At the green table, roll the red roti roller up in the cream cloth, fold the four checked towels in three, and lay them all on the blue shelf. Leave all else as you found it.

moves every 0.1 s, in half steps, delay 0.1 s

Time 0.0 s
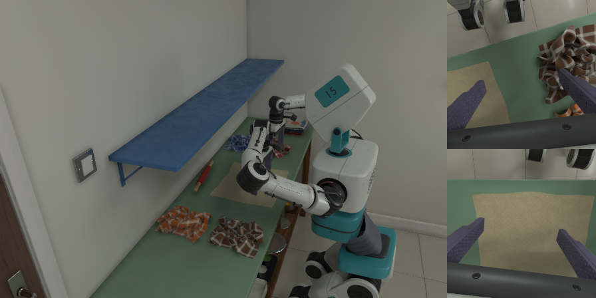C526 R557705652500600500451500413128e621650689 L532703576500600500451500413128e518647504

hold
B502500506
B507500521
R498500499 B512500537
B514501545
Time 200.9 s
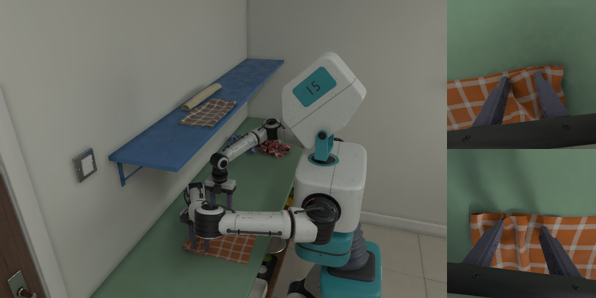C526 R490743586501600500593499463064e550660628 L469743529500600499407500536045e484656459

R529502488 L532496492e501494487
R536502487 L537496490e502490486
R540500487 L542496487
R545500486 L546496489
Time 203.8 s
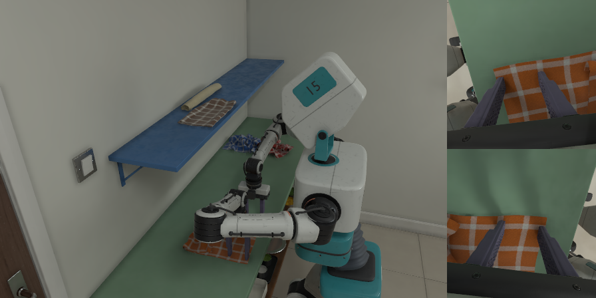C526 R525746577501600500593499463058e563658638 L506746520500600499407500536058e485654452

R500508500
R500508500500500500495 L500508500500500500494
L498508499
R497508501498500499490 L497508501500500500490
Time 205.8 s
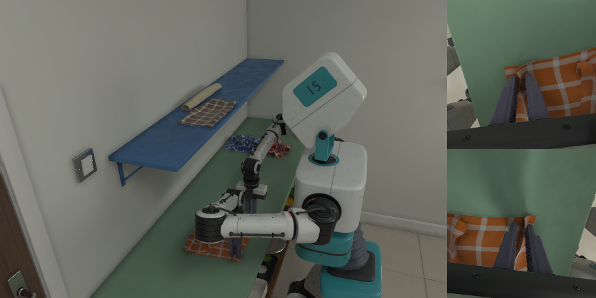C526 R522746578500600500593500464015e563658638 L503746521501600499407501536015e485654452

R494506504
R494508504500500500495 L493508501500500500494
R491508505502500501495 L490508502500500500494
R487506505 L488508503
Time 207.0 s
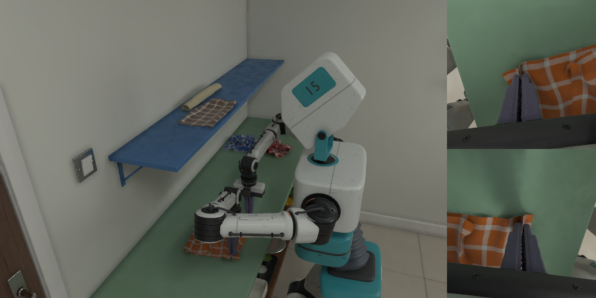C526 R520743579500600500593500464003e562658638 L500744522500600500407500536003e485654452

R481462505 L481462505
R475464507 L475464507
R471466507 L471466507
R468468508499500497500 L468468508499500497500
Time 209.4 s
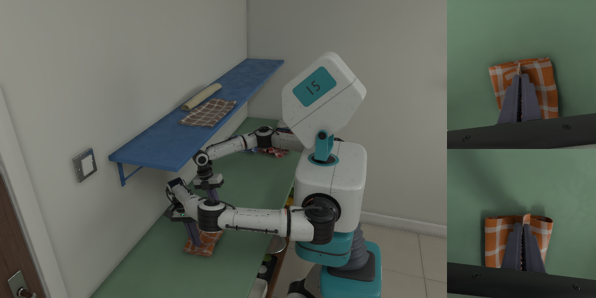C526 R485742590524597491590474465003e540664616 L465742532523597491410525535003e485662473

R499500502500500500520 L498500499500500500520
R497500501 L497500501
R493500501500500500540 L495500502498500499540
R488500503500500500540 L488500503498500499540
R482500506500500500530 L484500506500500500540
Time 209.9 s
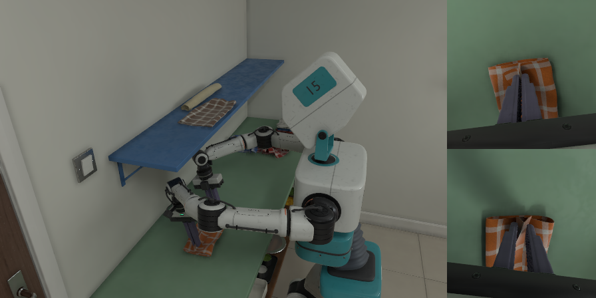C526 R484742590524597491590475465026e540664615 L465742532523597491410525535011e486662474

R480496507 L482498507502500501524
R482492507 L482492507
R484482506502500505500e496482498 L484482506500500504500e501484507
R490474504504500510500 L491472505502500510500e498470490
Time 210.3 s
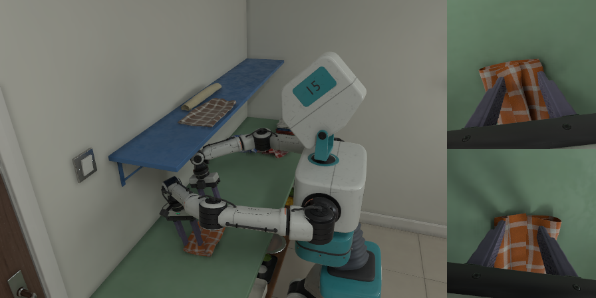C526 R480741591524597490590474465056e537665611 L461741534523597491410525535057e486663478

R500468500505500513500 L501468503503500512500
R510472496505500513481 L511472500505500513480
R519478491505500515500 L522478499505500513500
R528486486506500516500 L531486498506500516500
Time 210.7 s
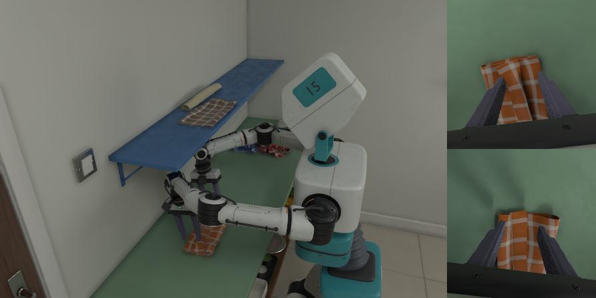C526 R480735591515599494592484464056e541659617 L461735534515599494408516536057e486657473

R536496481506500516500e537476542 L541496500506500516500
R542502477505500515500e533480536 L549502501505500513500
R545506476503500512500e531486530 L553506498505500513500
R544510477504500510500 L552510496505500513500
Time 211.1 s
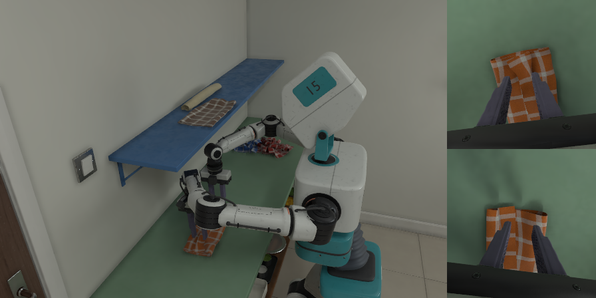C526 R487733587503600499593497464037e549654626 L469733534503600498407504536037e485652464

R540512482504500510500 L543514492504500510500
R531516487502500510500 L532516492503500508500
R521520492501500507500 L523520492502500505500
R516520494 L514518493501500503500
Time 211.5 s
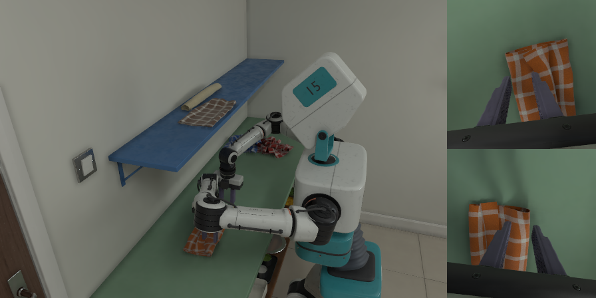C526 R496736583494600502593507464037e554653631 L479736533494600502407494536037e485650459

L508510497
R503502499500500500500 L503504499500500500500
hold
L500500500
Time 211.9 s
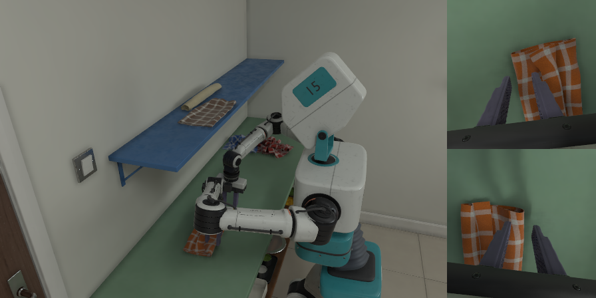C526 R498738582492600503593508464037e555654632 L481739532493600503407492536037e485651458

R499502502 L500500500
R499510502 L499508502
R497520503 L499518502
R495524502 L499524502501500503500
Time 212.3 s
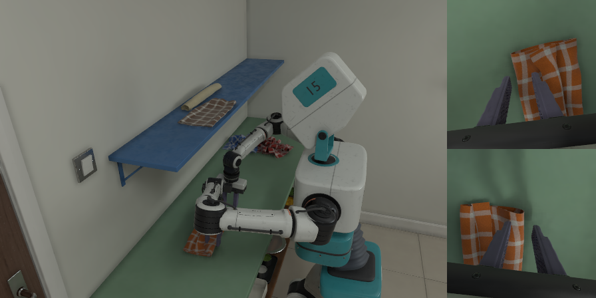C526 R498740583492600503593508464037e555655632 L481740532493600503407492536037e485652458

R496524500 L499524502e500502506
R497522501 L502522501e500504506
R497518501 L499516502
R497514501 L500514500
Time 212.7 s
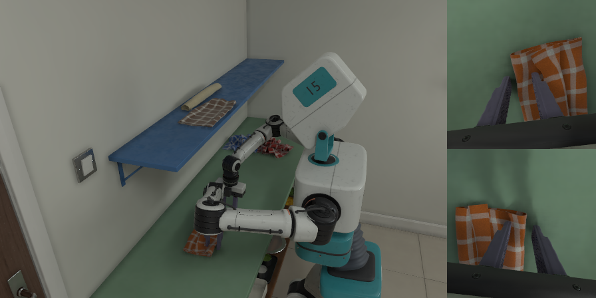C526 R497745583492600503593508464037e554657631 L481745532492600503407491536037e485653459

R497510501 L498510499
hold
R499504502500500500495 L500504500500500500495
R497504501502500501500 L497504501
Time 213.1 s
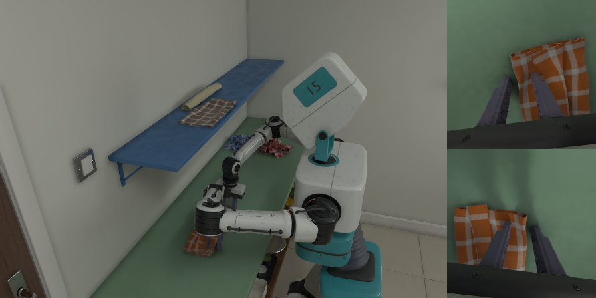C526 R496746583492600503593508464037e554658631 L481746533491600503407491536037e485654459

R495504502501500503490 L495504502501500503491
R492504503500500504500 L492504503
R495506502501500503494 L490504504502500505486
R494504504503500503500 L493502501502500505500
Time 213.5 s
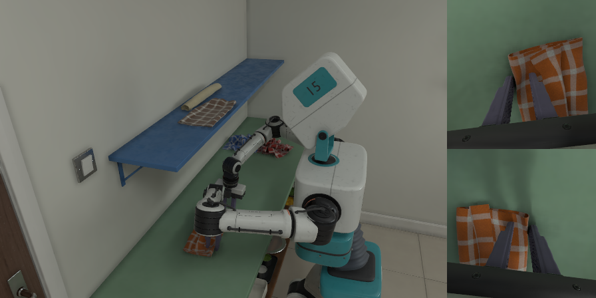C526 R495746583490599504593511464021e554658631 L480746533490599504407489536023e485654459

R494504504503500503495 L495502502502500505494
R494504504500500504500 L492504503
R494504504500500504495 L492502503501500503494
R494504504503500503500 L490502502502500505500
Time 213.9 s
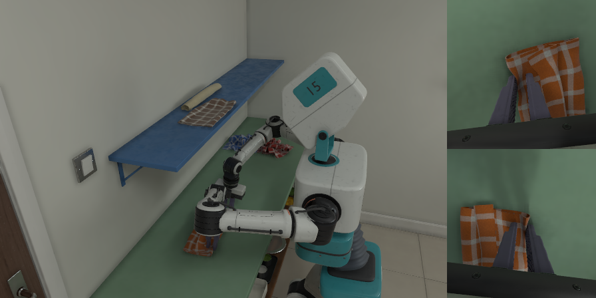C526 R494746584487599505592514464013e554658631 L479746533487599505408486536013e485654459

R494504504503500503494 L490504502502500505494
R492504503502500505494 L490502502502500505494
R491506505 L488506502
R491506505501500503500e500494500 L489504500501500503500
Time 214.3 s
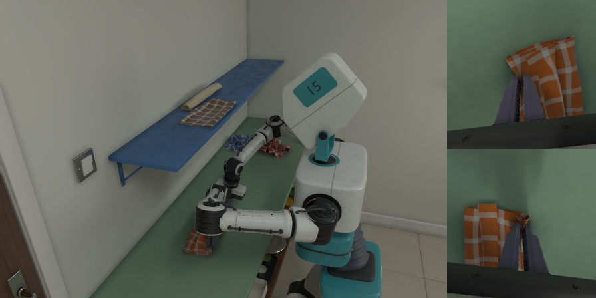C526 R494746584484598506592517465008e554658631 L478746534484598506408483536008e485654459

L491504501501500503500
R494504504501500503500 L494506500501500503500
L496506500
hold
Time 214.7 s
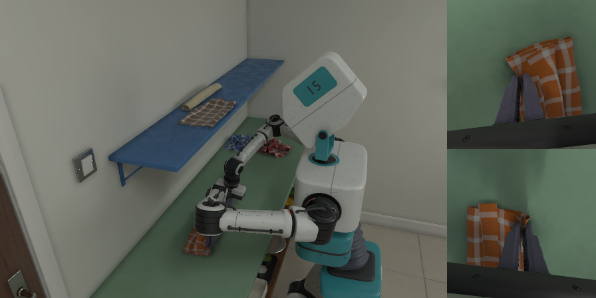C526 R493746584482598507592519465007e554657631 L477746534483598507408481536007e485653459

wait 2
R498492504501502503500 L496490500500500504500
R498476504504502506500 L494476500501500507500
R499464502504500510500 L491464501502500510500
R497456501505500513500 L492458503503500512500
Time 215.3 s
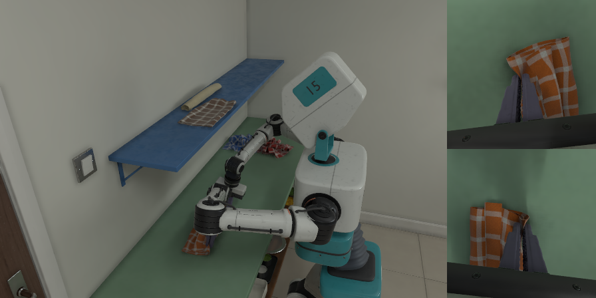C526 R493743585480598508591521465006e555656632 L477743534480598508409478535004e485652458

R497452501505500515500 L492452503506500516500
R498450499506500516500 L494450500507500518500e508466486
R499450497507500518500 L494448500507500518500e509464489
R502448496507500518500 L496448498506500518500
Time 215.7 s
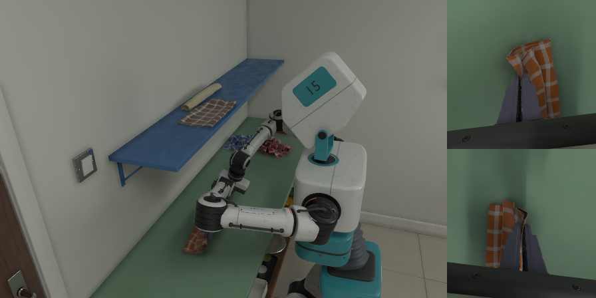C526 R492733585469594512588533466005e558651634 L475733534469594512412467534004e486646455

R504450495506500516500 L497450497506498518500
R505452493506500516500e509472499 L497452497506500516495
R508452492505500513500 L502452494505500513500
R510454491506500511500 L508452492503500512500
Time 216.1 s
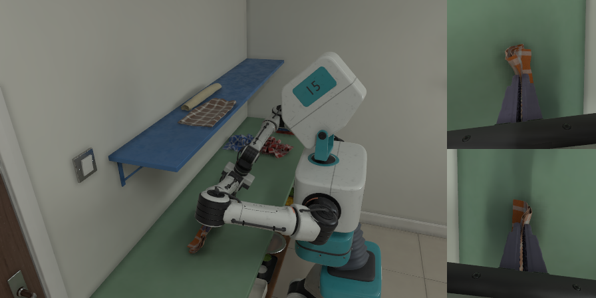C526 R493722583457589516583546468005e561646634 L474722534457589517417454532004e488640452

R513454490504500510500 L511454489503500512500
R515456489504500510500 L512456488502500510500
R516460487503500508500 L514460488503500508500
R514468487502500505500 L515466489502500505500
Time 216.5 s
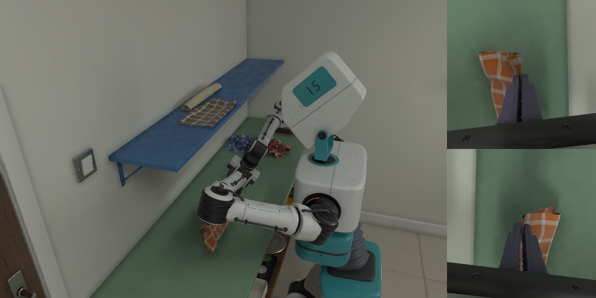C526 R496712581450584520579554470005e562641634 L477712532450584520422446531003e490635449

R513476490 L513476490500498504500
R509482493501500503500 L509482493
R505490498 L504490495501500503500e506488496
L501498498
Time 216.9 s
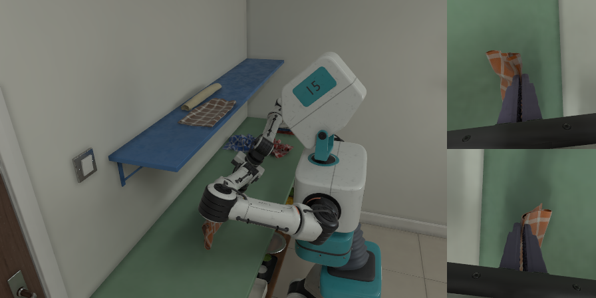C526 R498706579447582520577557471005e563638633 L479706530447582520423443530003e491632447

hold
hold
hold
hold
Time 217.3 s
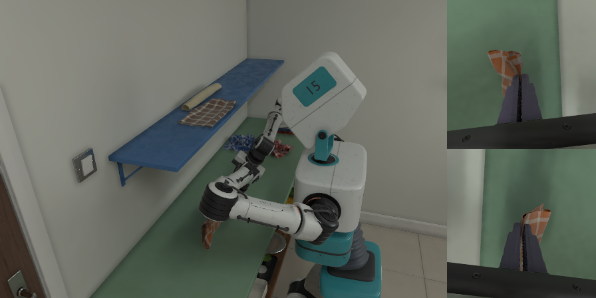C526 R499706579447582521577557471005e563637633 L479705529446582521424442529003e492631447

hold
hold
hold
hold
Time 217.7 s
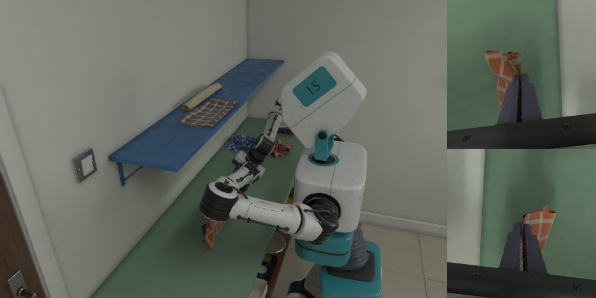C526 R499706579447582521577557471005e563637633 L479705529446582521424442529003e492631447

hold
hold
hold
hold
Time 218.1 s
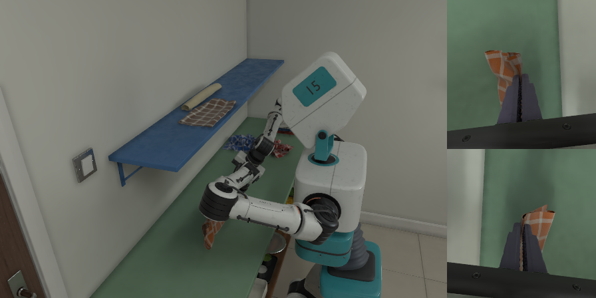C526 R499706579447582521577557471005e563637633 L479705529446582521424442529003e492631447

hold
hold
hold
hold
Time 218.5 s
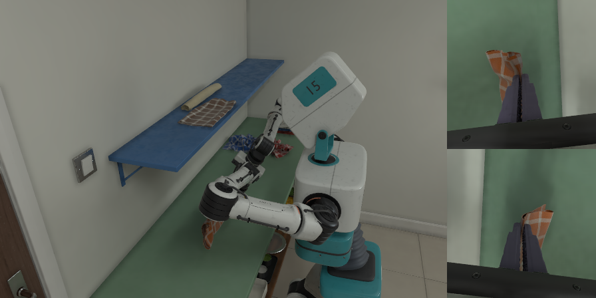C526 R499706579447582521577557471005e563637633 L479705529446582521424442529003e492631447

hold
hold
hold
hold
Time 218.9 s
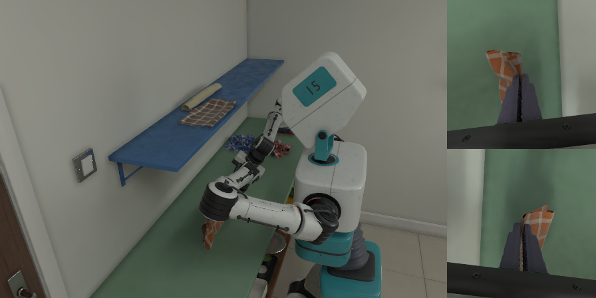C526 R499706579447582521577557471005e563637633 L479705529446582521424442529003e492631447

hold
hold
hold
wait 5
R503482497501502503500 L505482498
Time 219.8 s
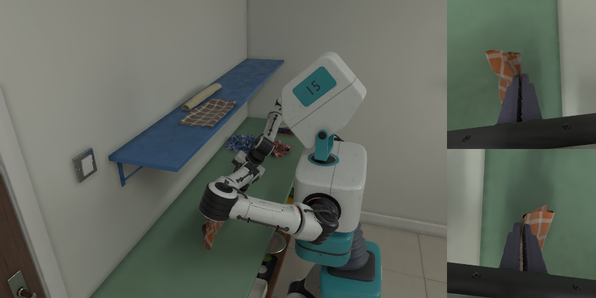C526 R499706579447582521577557471005e563637633 L479705529446582521424442529003e492631447

R509464493 L510464496501500503500
R515448491501500503500e515466495 L514448493
R517438492502500505500 L517438492500500504500
R516430494502500505500 L518430493502500505500
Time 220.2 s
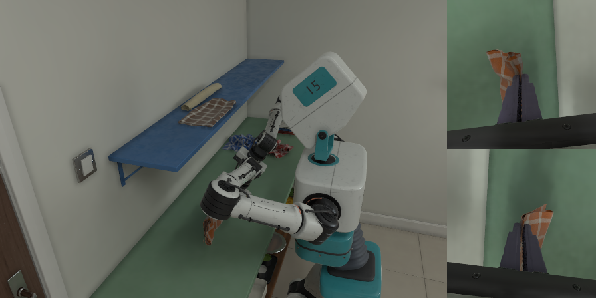C526 R500699578446581521576559471005e564633633 L481699529445581521424441529003e494628445

R516428494502500505500 L516428494502500505500
R511426494502500505500 L510428496502500505500e526466485
R506424496502500505500 L506426496502500505500
R503424497502500505500 L503424497502500505500
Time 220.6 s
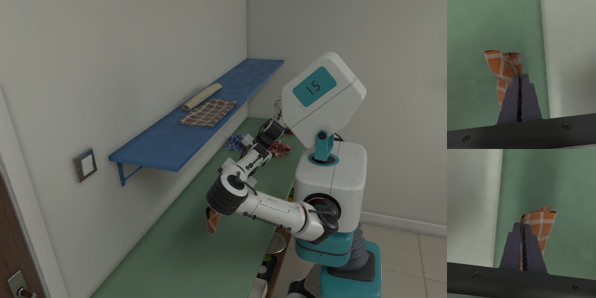C526 R504683576442578523573562472005e569626631 L485683527442578523427438528003e499621442

R503424499502502505500e521468492 L503424499501500507500
R501424498503502508500e522466490 L501424498501500507500
R501424498503500508500 L503424499501500507500
R501424498504500506500 L500424500503498508500
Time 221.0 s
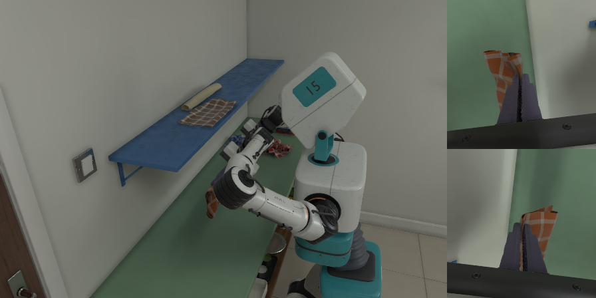C526 R504666576439575524570566472005e573619629 L485666527439576524430435528003e504615439

R500424500502500505500 L500424500503500508500
R500422500501500507500 L500422500503500508500e523476497
R500422500503500508500 L498422499503500508500e525476498
R500424500503500508500 L498422499503500508500e522478500
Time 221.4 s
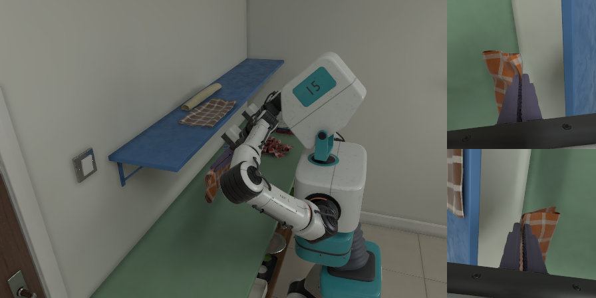C526 R504649576435572525567570474005e576614627 L486649526435572525433430526003e508611438

R498424499503500508500 L498424499503500508500e521480502
R496422500504500510500 L497422501502500510500
R494422500504500510500 L494420500504500510500
R488416502504500510500e510474476 L489416500504500510500
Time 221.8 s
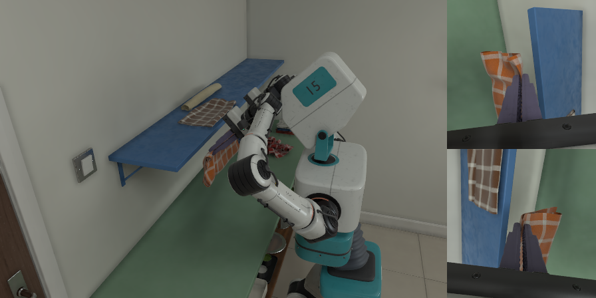C526 R504632575431567527563574476005e579609623 L485632526431568527437426525003e512606438

R482412501504500510500e509472473 L482414501504498510500
R478414501503500512500e503476473 L477414503505498513500
R472418504505500513500e498480473 L474418504505500515500
R470430505505500513500e498484475 L469430502503500512500
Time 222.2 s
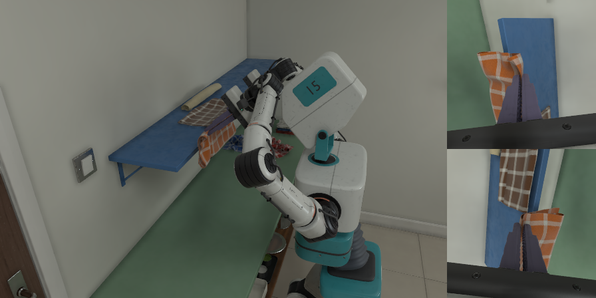C526 R501614576426561528557579478005e580604618 L482614527426562528443421522003e516602441

R466444503503500512500 L464442502504500510500
R457458504503500512500 L457458504504500510500
R448472504504500510500 L448472504504500510500
R434480502504500510500 L434480502504500510500
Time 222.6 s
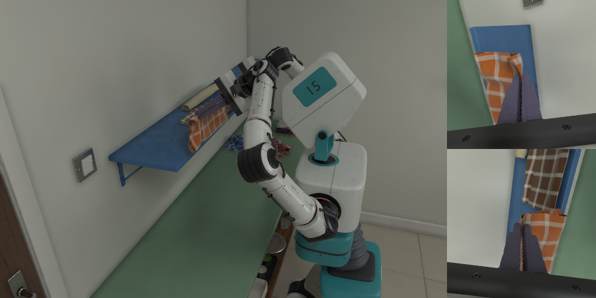C526 R493601577422554530550584480005e578601613 L474601527422555530449417520003e517601443

R423484502502500510500 L423482502504500510500e484512497
R416488503503500508500 L416488503503500508500e484512502
R415490505 L414490507503500508500e481514509
R418496509502500505500 L419496511e479514515
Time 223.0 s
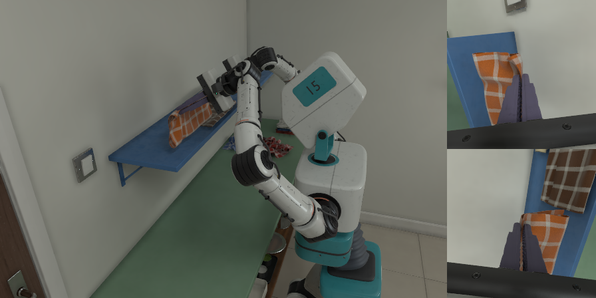C526 R477597578419549532545587482005e571602608 L458597528419550531454413518003e514604444

R424500511 L424500511e479512519
R427504513 L427504513e480514522
R429508513 L431506514e481514525
R435510514 L435508514e483512525
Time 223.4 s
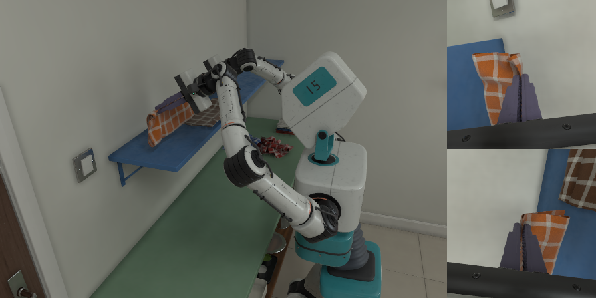C526 R460597580418547532544588483005e562604602 L441597531418548532455412517003e509606448

R444510513 L444512513e484512522
R457510510 L456510512
R468508508 L470506509
R483504504 L485504505
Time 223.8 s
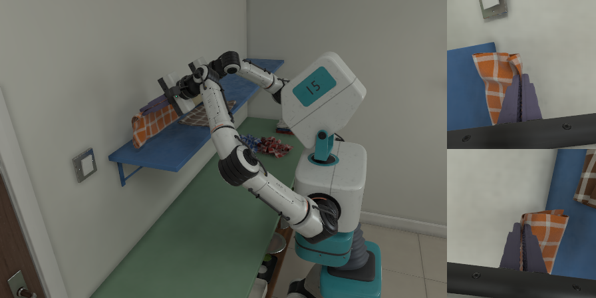C526 R448599583418547532544588483005e556607597 L429599534418548532456412517003e506609454

hold
hold
hold
hold
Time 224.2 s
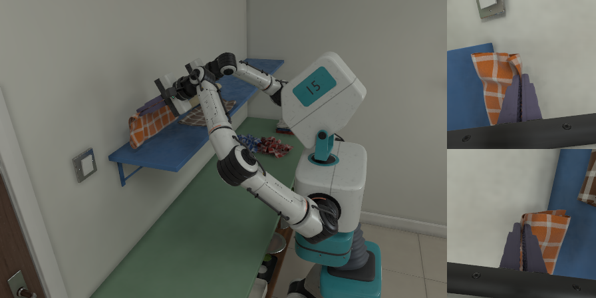C526 R446600583418547532543588483005e555608597 L427600535418547532456412517003e505609455

hold
hold
hold
hold
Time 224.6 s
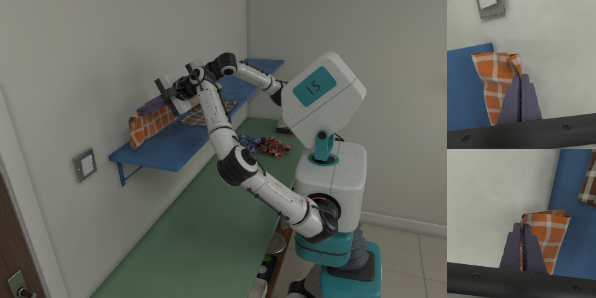C526 R446600583418547532543589483005e555608597 L427600535418547532456412517003e505609455

hold
hold
hold
hold
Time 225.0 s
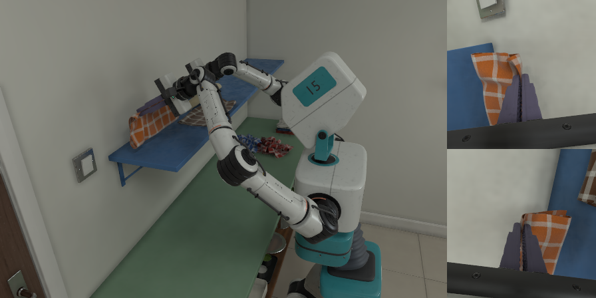C526 R446600583418547532543589483005e555608597 L427600535418547532456412517003e505609455

hold
R503510503 L502510501
R505520504498498499500 L504522502
R509530504 L506530500
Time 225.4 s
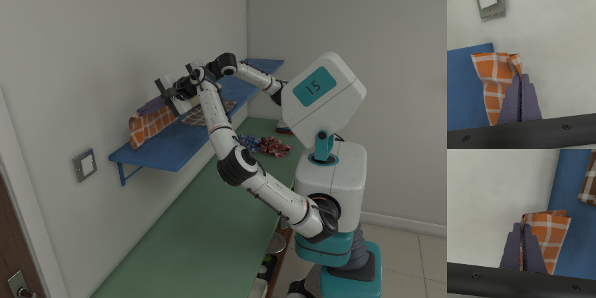C526 R446601584418546532543589483005e555608598 L427600535418547532456412517003e505610454

R513534499 L512534498502500501500
R519534495e514502528 L518534494501500503500
R523532492501500503500 L524532490
R528532490 L529532488501500503500
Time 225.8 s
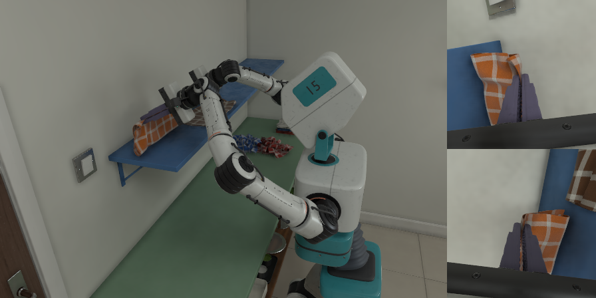C526 R449607584417547531544588483005e557610604 L430608534417546532457411516003e503612449

R528532490 L531532489
R528532490500500500500 L528532490e505504472
R529532488 L528530490500500500500
R531530489500500500500 L531528489
